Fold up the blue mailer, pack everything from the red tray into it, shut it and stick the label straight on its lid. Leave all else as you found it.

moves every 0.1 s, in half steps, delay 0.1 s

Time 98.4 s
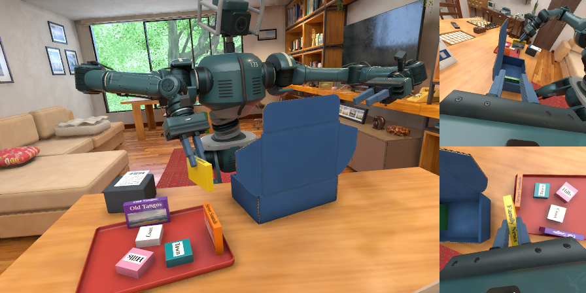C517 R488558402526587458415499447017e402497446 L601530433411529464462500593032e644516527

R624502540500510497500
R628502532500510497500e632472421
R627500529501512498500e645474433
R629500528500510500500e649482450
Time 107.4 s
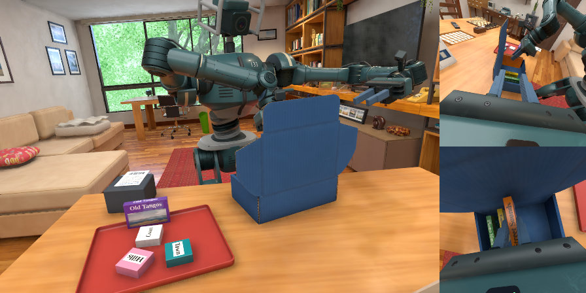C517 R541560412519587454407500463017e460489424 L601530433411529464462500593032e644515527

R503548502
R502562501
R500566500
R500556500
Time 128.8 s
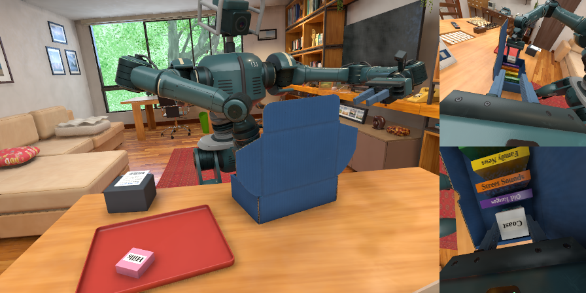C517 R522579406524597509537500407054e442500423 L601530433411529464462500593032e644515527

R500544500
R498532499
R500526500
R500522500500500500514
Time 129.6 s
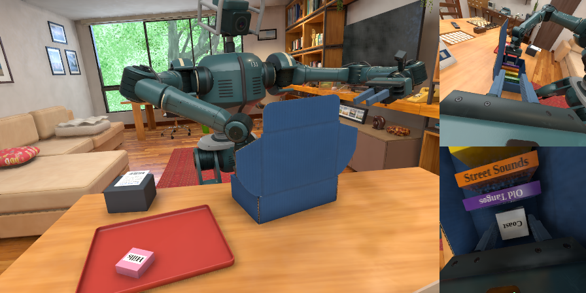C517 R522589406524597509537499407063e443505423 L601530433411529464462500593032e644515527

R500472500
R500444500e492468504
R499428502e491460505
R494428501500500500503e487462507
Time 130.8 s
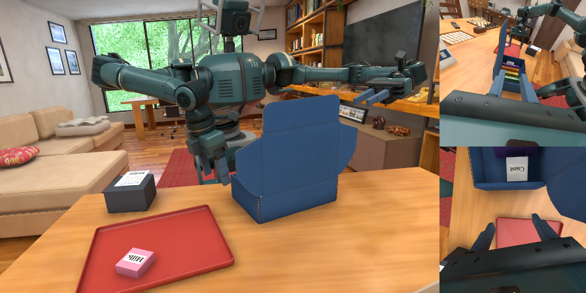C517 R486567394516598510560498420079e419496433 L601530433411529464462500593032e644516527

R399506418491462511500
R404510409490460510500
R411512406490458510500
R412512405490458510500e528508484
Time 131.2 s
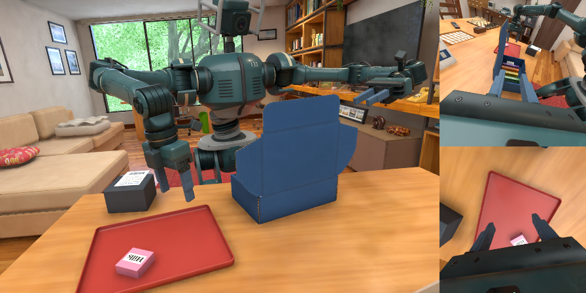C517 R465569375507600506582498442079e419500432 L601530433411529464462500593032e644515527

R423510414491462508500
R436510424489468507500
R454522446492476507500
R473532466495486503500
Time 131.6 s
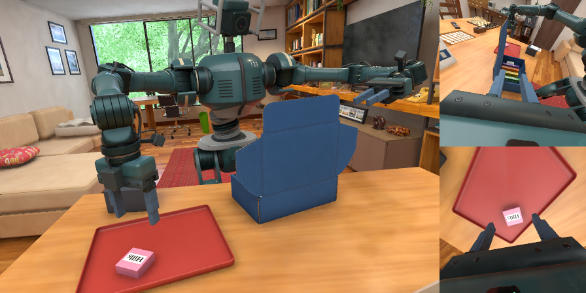C517 R450572358501600501593499464079e426503428 L601530433411529464462500593032e644515527

R491544483496494502500
R498548493
R501532498
R501510498500500500500
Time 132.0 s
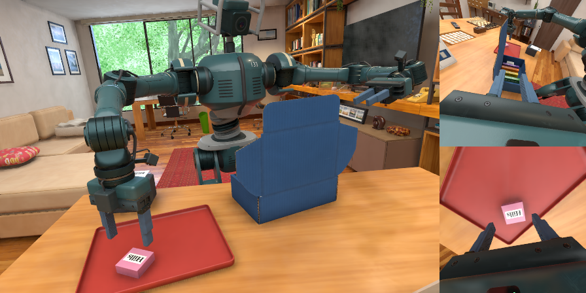C517 R449580356500600500594500467079e429507427 L601530433411529464462500593032e644515527

hold
hold
R501516498
R504532495
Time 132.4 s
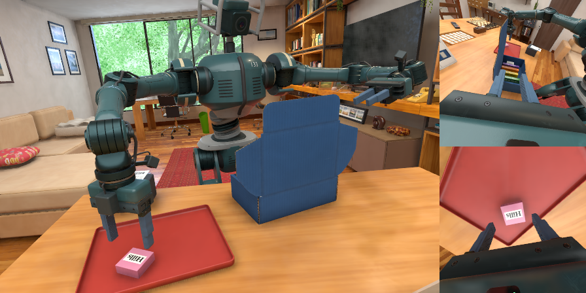C517 R449582356500600500594500467079e430509426 L601530433411529464462500593032e644515527

R505540497
R505542497
R501544498
R500540500500502500472
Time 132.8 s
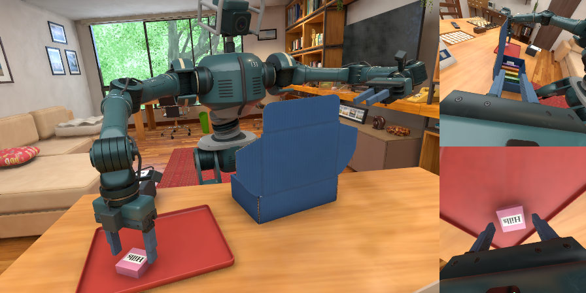C517 R450591355500600500594500467079e433514425 L601530433411529464462500593032e644515527

R500524500
hold
hold
R500500500
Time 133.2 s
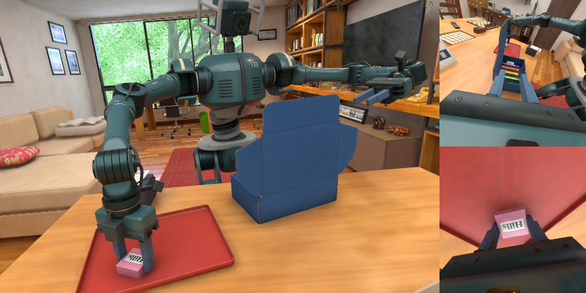C517 R450594355500600500594500466055e434516425 L601530433411529464462500593032e644515527

hold
R500496500500500500495
R500472500
R500442500
R500416503
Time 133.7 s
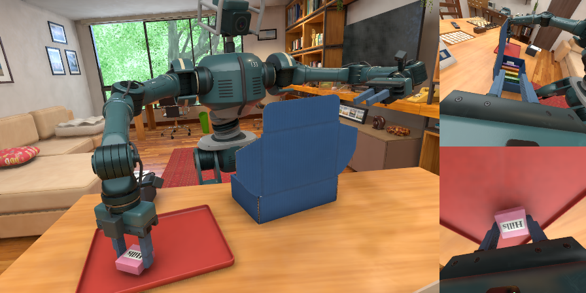C517 R450588355500600500594500466054e432512426 L601530433411529464462500593032e644515527

R505408507
R516424525500502500500
R530448549500506500500e456450524
R544472573500510500500e450464527
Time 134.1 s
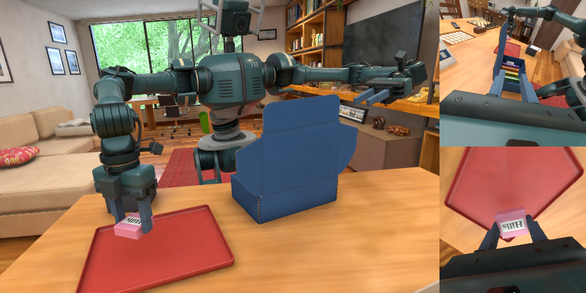C517 R453572361500600499593500464054e424501429 L601530433411529464462500593032e644516527

R558490591501510498500e452478528
R566500603501512498500e463480524
R569502606501514498500e471486520
R576502604501516498500e487490510
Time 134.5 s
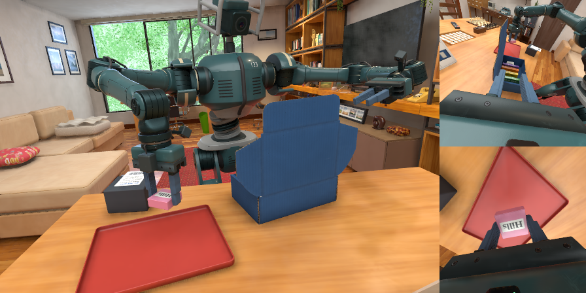C517 R467570383500600499590499455054e415497435 L601530433411529464462500593032e644515527

R584502600501520498500e507488498
R596502588502528501500
R605500573501536498500
R617502552501544498500
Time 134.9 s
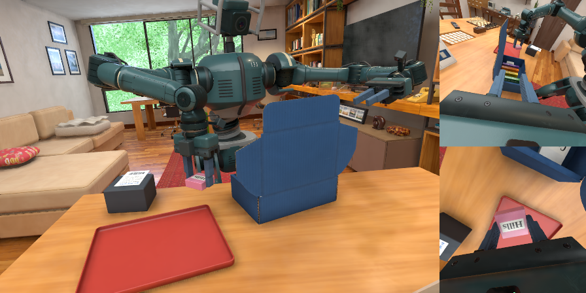C517 R488570402500600499578499438054e421494432 L601530433411529464462500593032e644515527

R620504529501548498500e601488460
R621504511501552498500e607492465
R611502501500550497500e602498474
R588506498500540497500
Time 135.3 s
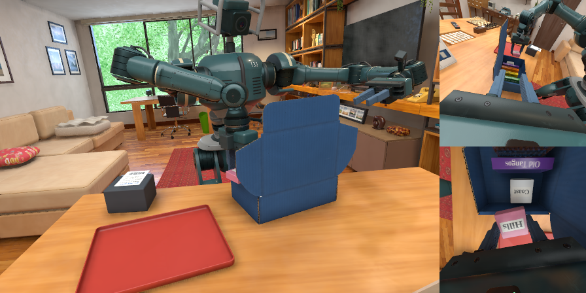C517 R510571406499600500553500415054e439493425 L601530433411529464462500593032e644515527

R562510498498528499500
R531508499500514500500
R510502497
hold
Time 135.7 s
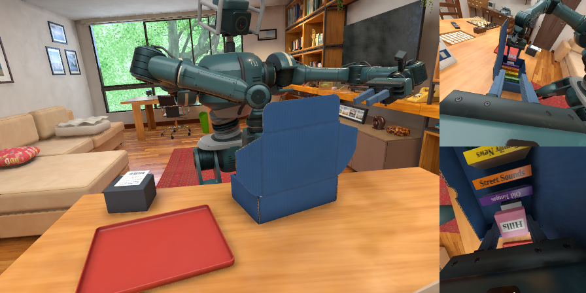C517 R522573406500600500537500407054e453494423 L601530433411529464462500593032e644515527

hold
R501520498
R501542498
R501544498
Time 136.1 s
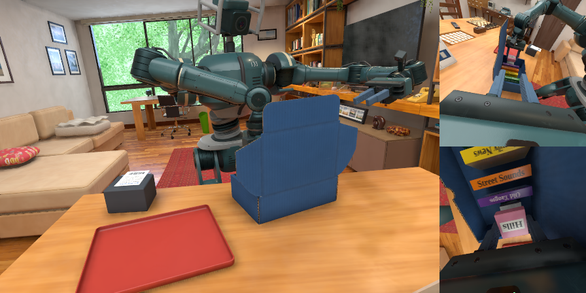C517 R522577406500600500538500407054e453496422 L601530433411529464462500593032e644515527

R501536498
R500530500
R500524500500500500514
R500514500498500499509
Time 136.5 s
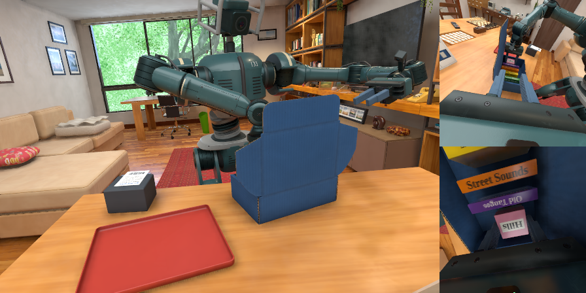C517 R522584406500600500538500407059e455500422 L601530433411529464462500593032e644515527

hold
hold
R500494500
R500472500
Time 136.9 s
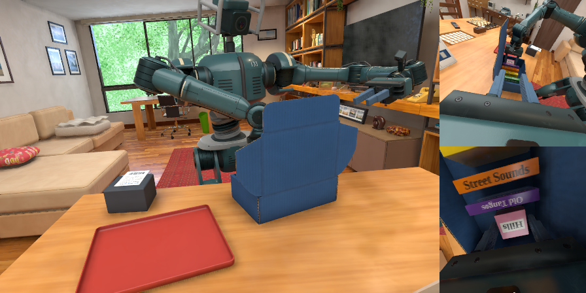C517 R522584406500600499538499407063e454500422 L601530433411529464462500593032e644515527

R496448499500502500496
R476440499500510500500
R450446496502520501493e450464512
R421466491502532501500e428472517
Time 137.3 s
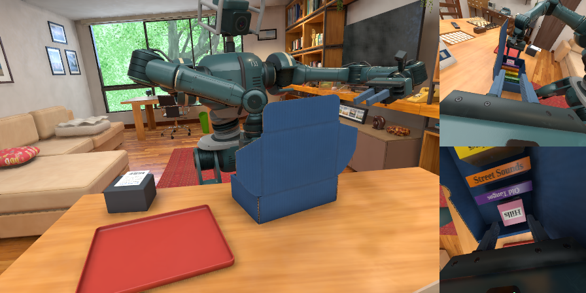C517 R516572405500600499530499405052e447493423 L601530433411529464462500593032e644515527

R399490489500542500492e411486522
R383500487500548500500e400494530
R376500486500550500492
R373500486500552500500
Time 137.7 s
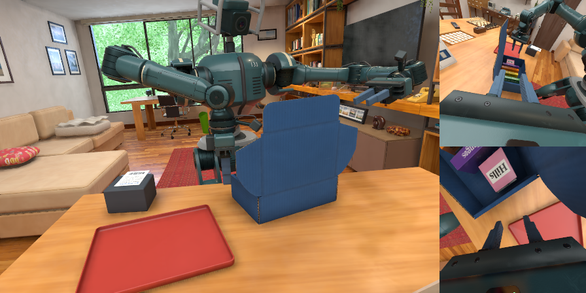C517 R495571403500600499500499400040e432491428 L601530433411529464462500593032e644515527

R371502482500554500495
R372504478502554501500
R375504475502554501500
R374504472500556500500
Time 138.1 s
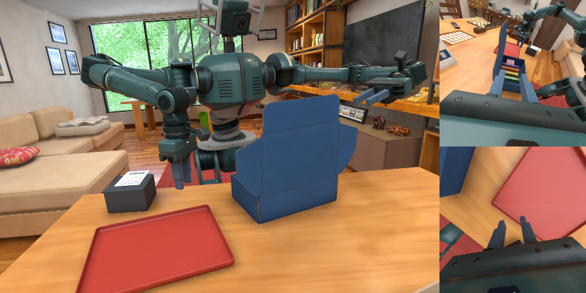C517 R464571398500600500455500411031e406496442 L601530433411529464462500593032e644515527

R374506466500558500500
R376508460500558500500
R379508460502558501497
R384508459502556501500
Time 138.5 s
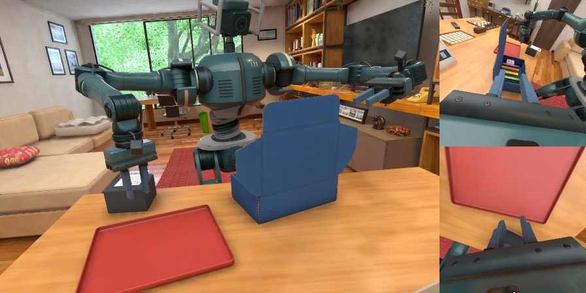C517 R436573389500600500421500439028e397501451 L601530433411529464462500593032e644515527

R393512461499552502500
R411528468499544502500
R435546476499532502500
R468556485499516502500
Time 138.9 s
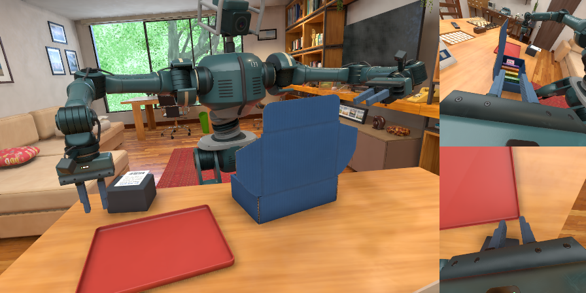C517 R417578383500600500406500467028e396503453 L601530433411529464462500593032e644515527

R489558494
R500536497500500500500
R503512500
hold
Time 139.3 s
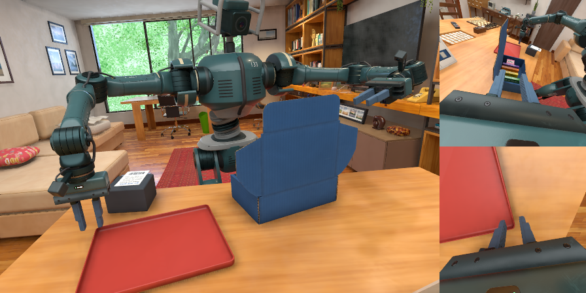C517 R415587382500600500404500471028e398506450 L601530433411529464462500593032e644515527

hold
R501520498
R504538495
R502536497
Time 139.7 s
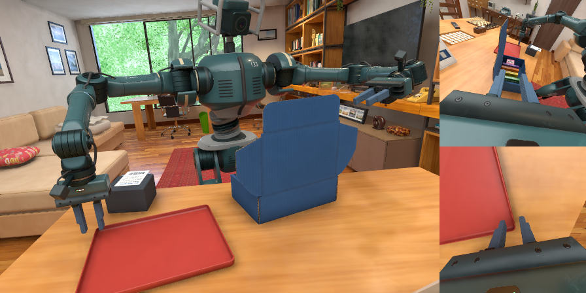C517 R415591381500600500404500471028e399507448 L601530433411529464462500593032e644515527

R501526498
R500514500
hold
hold
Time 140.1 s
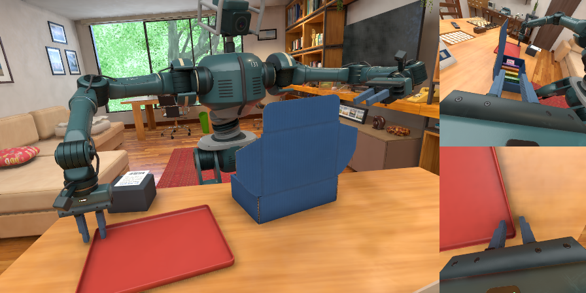C517 R415595381500600500404500471028e400508447 L601530433411529464462500593032e644515527

R500500500500500500497
R500500500500500500497
R500500500500500500497
hold
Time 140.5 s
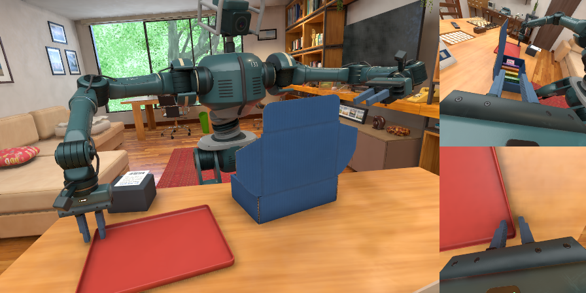C517 R415595381500600500404500471022e400508447 L601530433411529464462500593032e644515527

R500500500500500500497
hold
R500500500500500500497
hold
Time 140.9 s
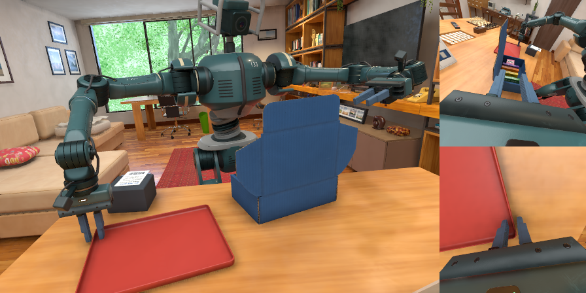C517 R415595381500600500404500471016e400508447 L601530433411529464462500593032e644515527

R500500500500500500497
hold
R500500500500500500497
hold
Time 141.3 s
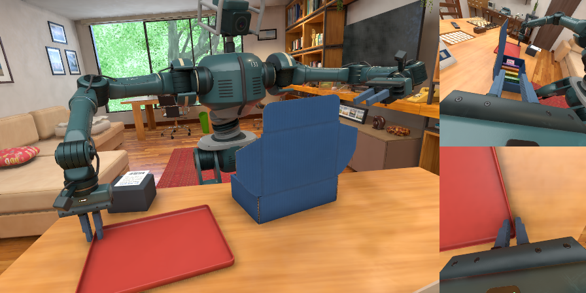C517 R415595381500600500404500471010e400508447 L601530433411529464462500593032e644515527

R500500500500500500497
hold
R500500500500500500497
hold
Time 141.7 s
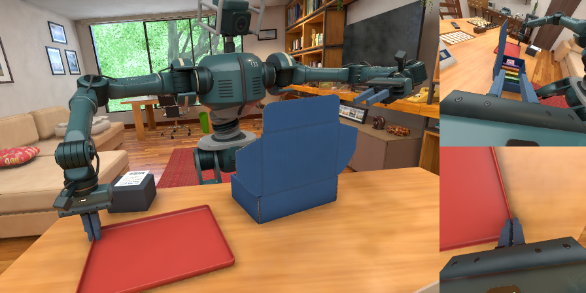C517 R415595381500600500404500471003e400508447 L601530433411529464462500593032e644515527

hold
hold
R500500500500516500500
R502500501500534500506
R502500501500544500500
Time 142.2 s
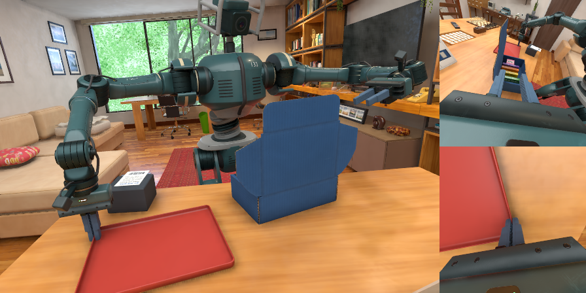C517 R415595381500600500402500480003e400508447 L601530433411529464462500593032e644515527

R502500501500546500500
R502500501500548500500
R502500501500550500500
R500500500500550500500
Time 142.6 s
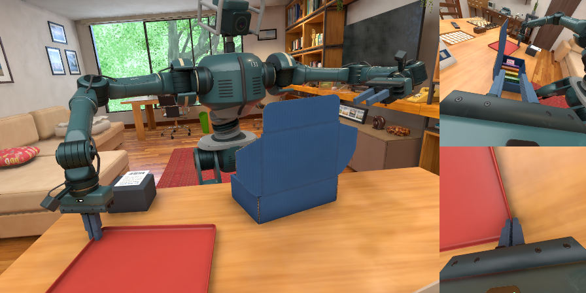C517 R416595381500600500401500511003e399508447 L601530433411529464462500593032e644515527

R500500500500550500500
R502500501500550500500
R502500501500550500500
R503500500500550500500
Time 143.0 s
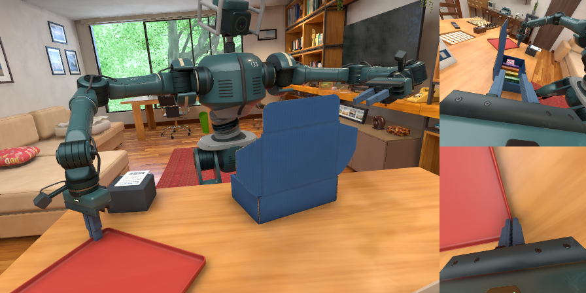C517 R416595382500600501415499553003e399508447 L601530433411529464462500593032e644515527

R504500498500550500500
R507500495500550500500
R509500492500548500500
R519500482501548498500
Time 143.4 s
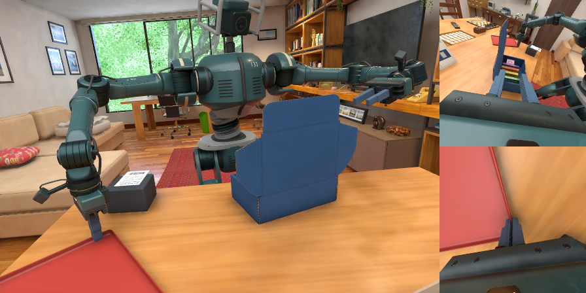C517 R417595381500600501437499578003e400508447 L601530433411529464462500593032e644515527

R528500471500548497500
R539500460498542499500
R547500450500536500500
R549500447500532500500
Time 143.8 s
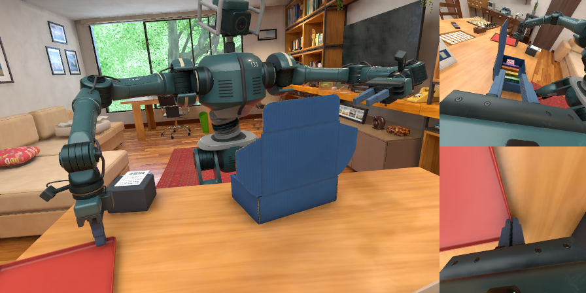C517 R424595374500600501472500596003e409510438 L601530433411529464462500593032e644515527

R545500449500530500500
R538500459499524502500
R528500468499518502500
R514500483
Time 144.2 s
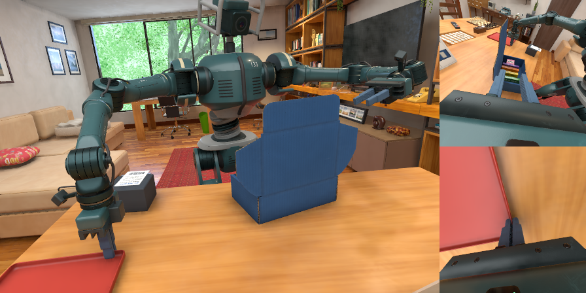C517 R433595363500600501493499600003e420512431 L601530433411529464462500593032e644515527

hold
R500500500500500500500
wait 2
R500500500500500500515
hold
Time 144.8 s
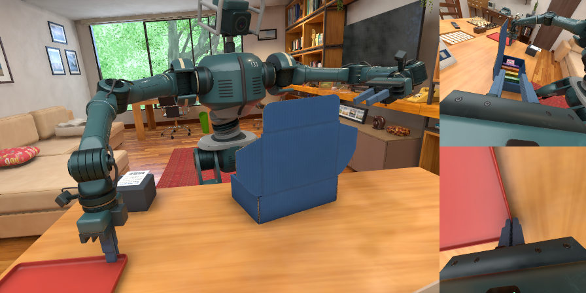C517 R435595362500600501496499600003e421512430 L601530433411529464462500593032e644515527

hold
hold
R500496500500500500503 L498498496
R498472499 L483494479
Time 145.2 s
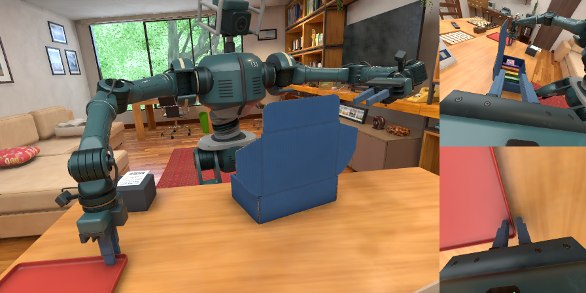C517 R435595362500600501496499600021e421512430 L601530433411529464462500593032e644516527

R500444500500498500500 L467488458
R513422506494482501500 L453482443
R528416512490462503505e466446524 L446480437498500499500
R545428518483440505500e465454526 L444482435
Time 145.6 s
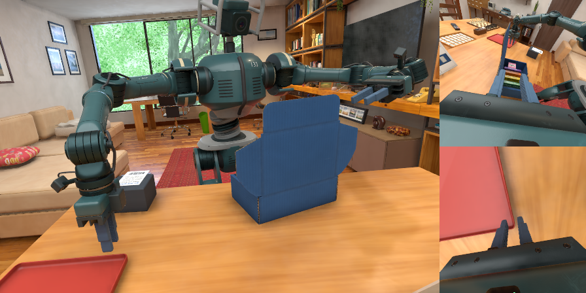C517 R437582363500600498486502599025e416503434 L593527423411529464463500593032e642516515

R557444522479424507500e464466530 L446486439
R565450524478416505500e468476528 L446496455499500502500
R565452524479416504504e472484526 L452506470
R567450525478416505500e477486523 L473506486
